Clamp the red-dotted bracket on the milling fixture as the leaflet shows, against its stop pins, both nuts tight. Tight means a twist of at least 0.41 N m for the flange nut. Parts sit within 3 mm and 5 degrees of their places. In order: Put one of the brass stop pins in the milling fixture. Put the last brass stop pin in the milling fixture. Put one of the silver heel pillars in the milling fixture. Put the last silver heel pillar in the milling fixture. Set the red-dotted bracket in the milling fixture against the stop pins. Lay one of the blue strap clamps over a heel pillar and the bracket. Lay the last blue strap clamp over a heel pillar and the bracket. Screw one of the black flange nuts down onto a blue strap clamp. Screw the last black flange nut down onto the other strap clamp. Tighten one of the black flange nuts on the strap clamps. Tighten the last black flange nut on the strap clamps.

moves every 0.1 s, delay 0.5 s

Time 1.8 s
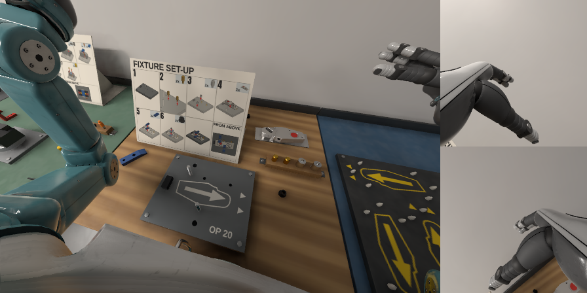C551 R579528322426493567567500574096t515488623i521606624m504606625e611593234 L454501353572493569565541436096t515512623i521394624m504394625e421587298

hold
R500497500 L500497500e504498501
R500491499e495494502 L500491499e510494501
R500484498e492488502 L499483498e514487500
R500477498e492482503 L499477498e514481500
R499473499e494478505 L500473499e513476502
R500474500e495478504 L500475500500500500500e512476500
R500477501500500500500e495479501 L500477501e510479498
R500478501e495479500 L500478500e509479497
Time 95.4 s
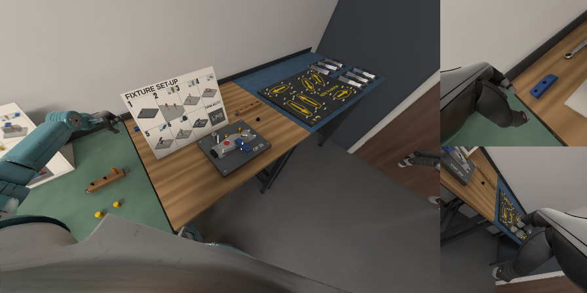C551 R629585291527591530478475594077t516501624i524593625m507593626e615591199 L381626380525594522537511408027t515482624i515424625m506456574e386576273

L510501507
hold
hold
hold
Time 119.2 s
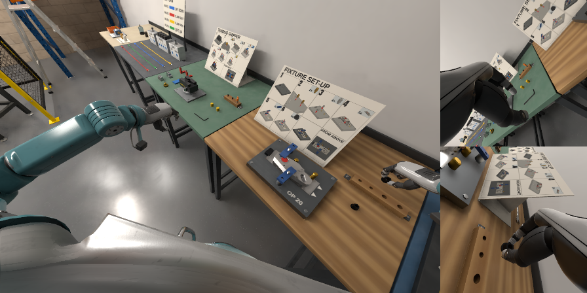C551 R652619309525594525473482594004t516534624i516560625m507545563e618590212 L457597354504591542436534431024t515480624i515426625m506456574e383571273

R461497520502486496500
R456497522502484496500
R454497523502483497500
R454497523501483498500
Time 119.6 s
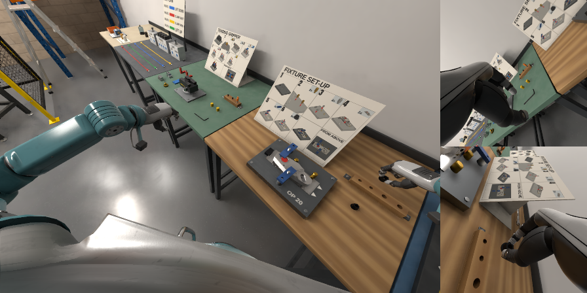C551 R649619310525593527469482593004t516534624i516560625m507545563e618590212 L457597354504591542436534431024t515480624i515426625m506456574e383571273

R454497524500483498500
R454498524499483498500e493503530
R454498524497483499500e491502534
R456498524494483499500
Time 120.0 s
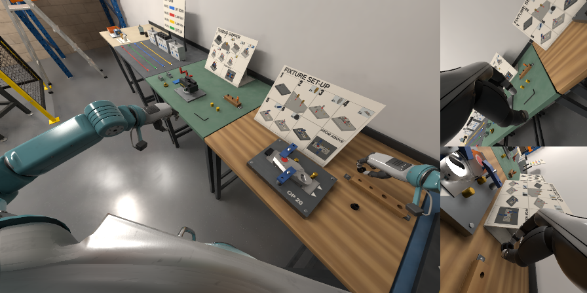C551 R632618319524591534449482584004t516534624i516560625m507545563e617591216 L457597354504591542436534431024t515480624i515426625m506456574e383571273

R458498523492484500500
R463498521489487501500
R468498519487488502500
R471498518485489503500
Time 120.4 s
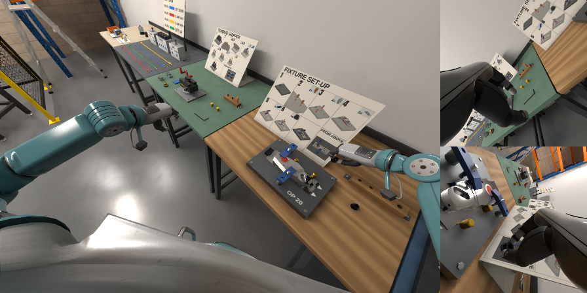C551 R612617329517591539429484568004t516534624i516560625m507545563e615593226 L457597354504591542436534431024t515480624i515426625m506456574e383571273

R473498516485490503500
R476499515486491503500t500514495
R479501514487492503500
R483505510490494502500
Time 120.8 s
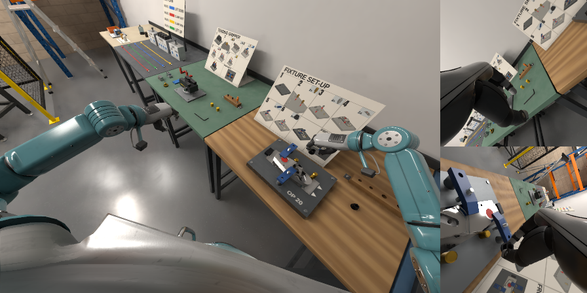C551 R594616339510595529415493553004t516534624i516560625m507545563e611590244 L457597354504591542436534431024t515480624i515426625m506456574e383571273

R489508506494496502500
R495506503497498501500
hold
hold
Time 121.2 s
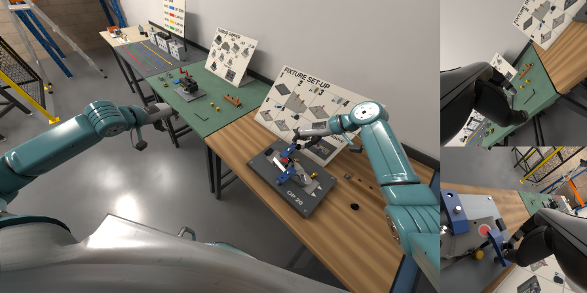C551 R583616345502600508409499540004t516534624i516560625m507545563e604582263 L457597354504591542436534431024t515480624i515426625m506456574e383571273

hold
hold
hold
R500500501
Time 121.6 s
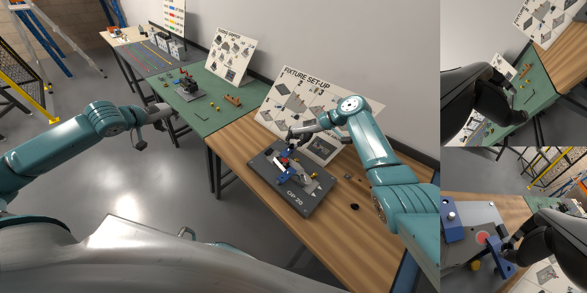C551 R578619347500600500406500535004t515534624i516560625m507545563e598577272 L457597354504591542436534431024t515480624i515426625m506456574e383571273

hold
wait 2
R500504500
R500507501
R500507501
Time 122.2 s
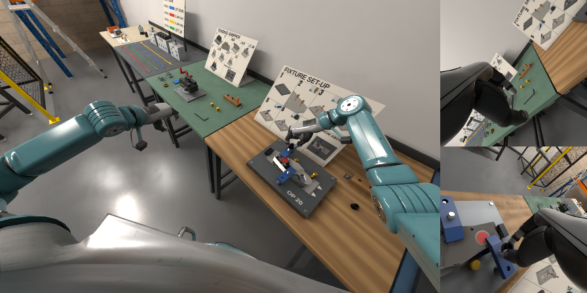C551 R578619347500600500407500535004t515534624i516560625m507545563e598577272 L457597354504591542436534431024t515480624i515426625m506456574e383571273

R500504500
R500503500
R501502500
R500502500
R500502500
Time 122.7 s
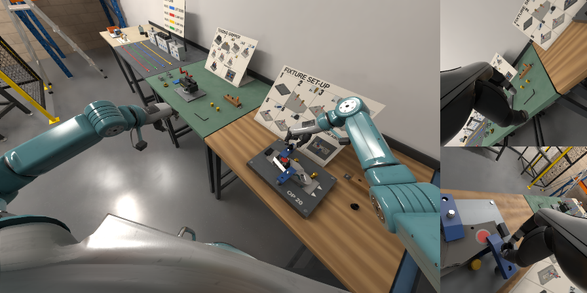C551 R578620347500600500407500536004t515534624i516560625m507545563e597577272 L457597354504591542436534431024t515480624i515426625m506456574e383571273

hold
hold
hold
R500500500
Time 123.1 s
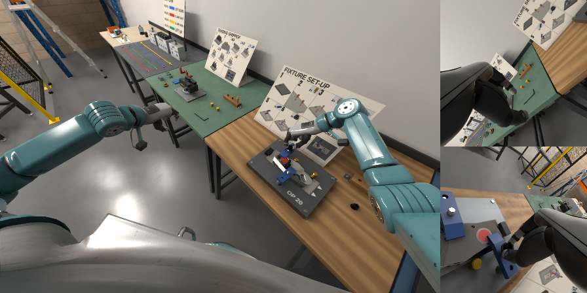C551 R578622347500600500406500535004t515534624i516560625m507545563e597577272 L457597354504591542436534431024t515480624i515426625m506456574e383571273

R500502500
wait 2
R500500500
hold
Rt502514495i502485494
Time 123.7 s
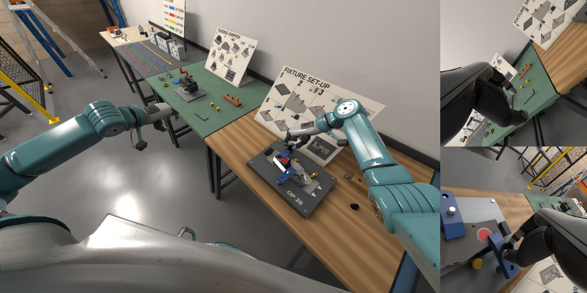C551 R578622347500600500407500536004t515534624i516560625m507545563e597577272 L457597354504591542436534431024t515480624i515426625m506456574e383571273

R500500500500504500500t503521493i503478491
R500500500500512500500t503523492i504477490
R501501500500521500500
R501501500500530500500t503524491
R500501499500537500500t504523491i500477489
R500501499500542500500t506523491
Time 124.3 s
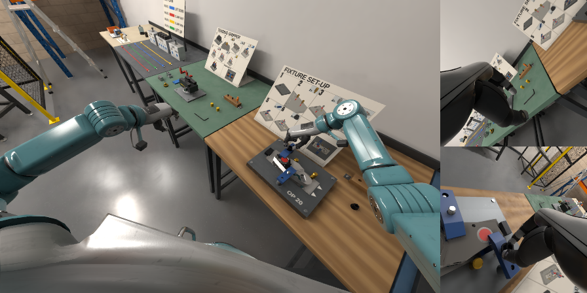C551 R578623347500600500407500536004t515533624i516560625m507545563e597577272 L457597354504591542436534431024t515480624i515426625m506456574e383571273

R500501499500544500500t509523491
R500501499500545500500t510523491e486522484
R500501500500545500500
R500501500500545500500t511523491i498477489
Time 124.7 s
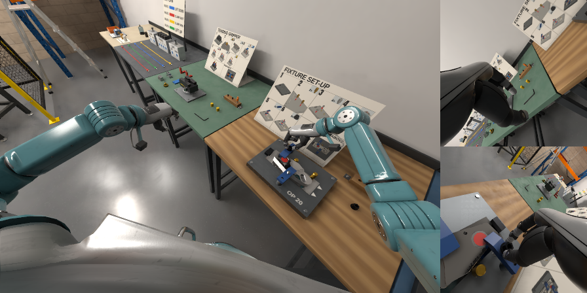C551 R579623347500600500425500567002t513535624i522559625m507545563e599584265 L457597354504591542436534431024t515480624i515426625m506456574e383571273

R500501500500545500500
R500501500500545500500t511524491e478503510
R499501499499545500500i501478490e490493516
R499501500499545500500e491487522
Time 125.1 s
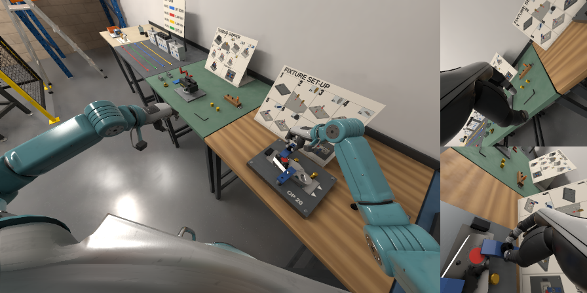C551 R579623347500600500481500598002t512535624i522558625m507545563e597593256 L457597354504591542436534431024t515480624i515426625m506456574e383571273

R499501500500535499500
R498501501500517499500
hold
hold
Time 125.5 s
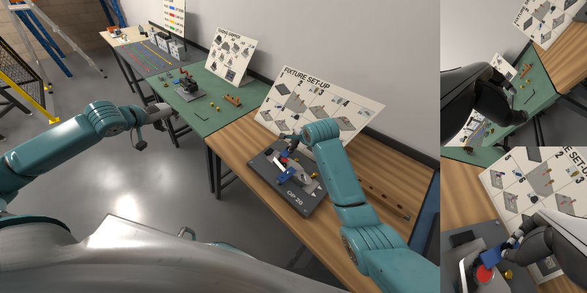C551 R579623347499600500546500589004t517533625i518559625m507545563e587598257 L457597355504591542436534431024t515480624i515426625m506456574e383571273

R499500502t505519493i499481492
R499499502t502507498i499494498
R498498503t500499500i500501500
R496499504t500499500i501501500
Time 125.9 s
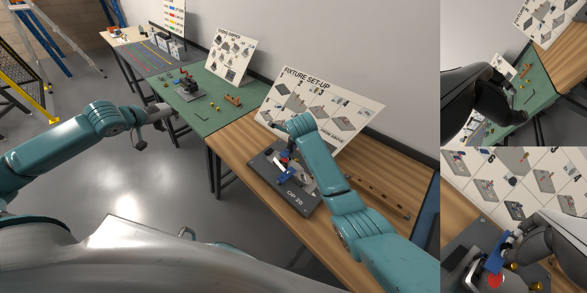C551 R579623347500600501578499563004t517533625i521558625m507545563e583594264 L457597355504591542436534431024t515480624i515426625m506456574e383571273

R491499510t501499500i501502500
R488500512t501499500i501502500
R488500499t501496500i500503500m500500502
R492501483t499497499i497503500m500499506
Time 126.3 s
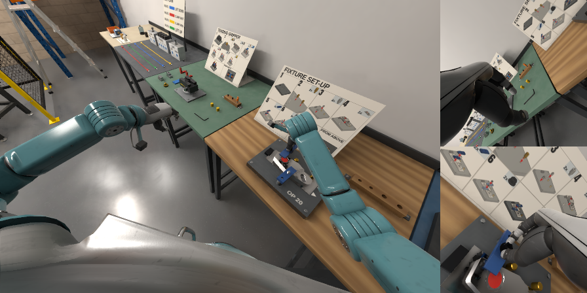C551 R579623347500600500578500563005t517532625i520559625m507545563e583594264 L457597355504591542436534431024t515480624i515426625m506456574e383571273

R503501477i496503500m500498507
R515500480t498500500i496502500m500499507e517507485
R527502489m500500505
R536502496i495498499
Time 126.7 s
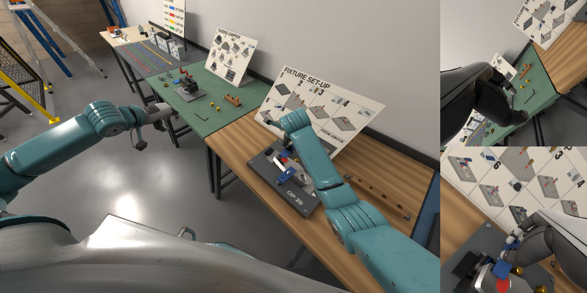C551 R575622350500600500577500563008t517530625i521561625m507545563e580593267 L457597354504591542436534431024t515480624i515426625m506456574e383571273

R535501505i494500500
R513500518
R491500524i499500500m500500501
R478500518
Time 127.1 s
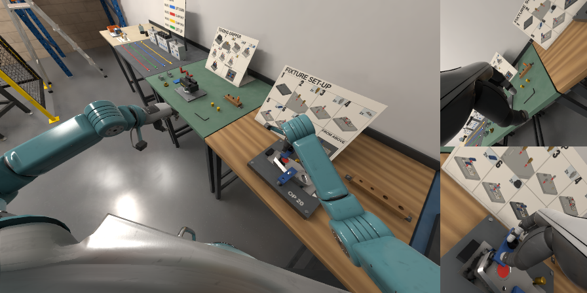C551 R575622344499600502575500566012t516528624i521566626m507543571e583596261 L457597354504591541436534431024t515480624i515426625m506456574e384571272

R473500505t510503500
R471499494t516502501
R482499484501501500500t518505500
R499501476t505502500
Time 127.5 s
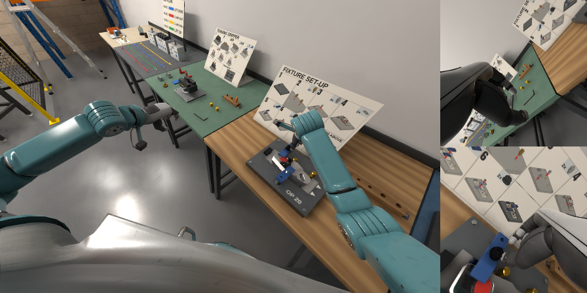C551 R583622349500600500577500564013t511526625i515565625m507543573e585593265 L456596355504591542436534431024t515480624i515426625m506456574e383571273

R516500479t500500501
R528502485t497499500i499497499e519502488
R533503495i497494499
R522500510t499500500i499493499
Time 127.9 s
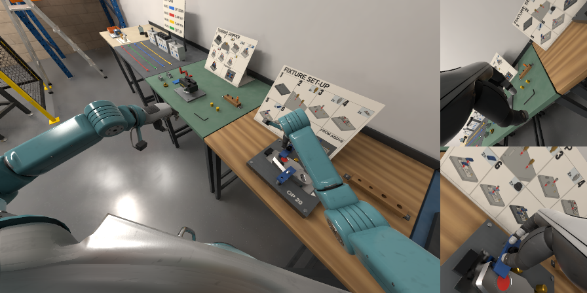C551 R574622349500600500577500564011t514528624i515565625m507543573e580593266 L457597354504591542436534431024t515480624i515426625m506456574e383571273

R506500523i499498500m500500501
R492500526
R481499517i500501500
R473499507t511504500
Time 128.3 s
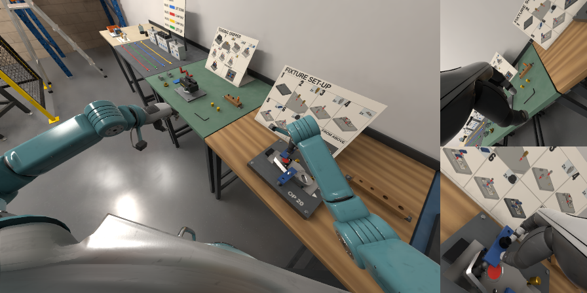C551 R580623342500600500577500564012t516528624i516568626m507543574e585596261 L457597354504591541436534431024t515480624i515426625m506456574e383571273

R474499496t516508500
R484500484t511507499
R500500476t501502500
R513500477t498499500
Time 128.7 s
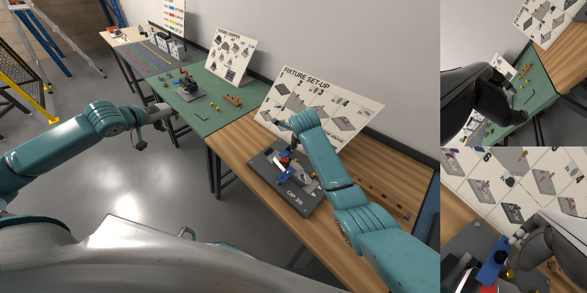C551 R582623350500600499578500563016t503523624i515565625m507543574e584592266 L457597355504591542436534431024t515480624i515426625m506456574e383571273

R525502485t497499500
R533503493t498499500i496494498e518497495
R522500508i498491498
R509499523i499498500
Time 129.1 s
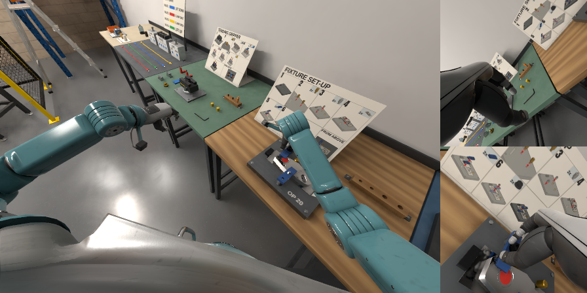C551 R574622346500600501577500563010t519529624i516566626m507544574e580594265 L457597354504591541436534431024t515480624i515426625m506456574e383571273

R493500525
R482500519i500501500
R475500508t510504500
R472499498t516506501
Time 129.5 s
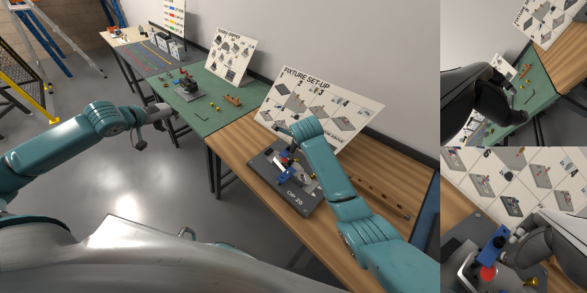C551 R583623344500600500577500563011t516529624i515566625m507543574e585596261 L457596355504591542436534431024t515480624i515426625m506456574e383571274

R482499486t515509500
R496500476t503502500
R512500477t498500500
R524502483
